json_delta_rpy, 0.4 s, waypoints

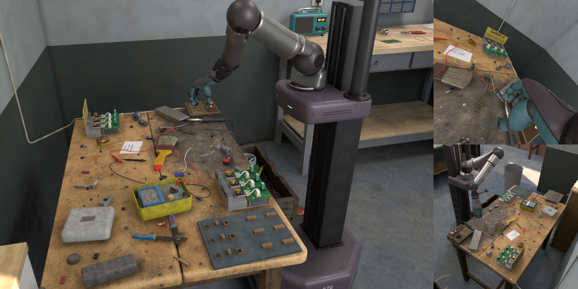R 416 -241 127, 9 -4 -100, 76 -64 9, 45, tips 15 16 125, 21 75 126, 4 77 126, -12 78 122, -28 82 110. Base. Camera 722 1245 714, -22 -86 -46, -97 25 -1

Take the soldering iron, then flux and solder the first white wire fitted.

{"arm": {"position": {"x": -59.4, "y": -61.8, "z": -32.9}, "rotation": {"roll": -2.1, "pitch": -5.5, "yaw": -42.6}, "grip": 0.30, "thumb": {"thumb_x": 0.0, "thumb_y": 9.7, "thumb_z": 0.1}, "index": {"index_x": 0.0, "index_y": -7.0, "index_z": 0.0}, "middle": {"middle_x": 0.0, "middle_y": -8.9, "middle_z": 0.0}, "ring": {"ring_x": 0.0, "ring_y": -8.9, "ring_z": 0.1}, "little": {"little_x": -0.1, "little_y": -11.1, "little_z": -0.4}}, "base": {"forward": -0.1, "left": 0.2, "turn_left": 0.0}}
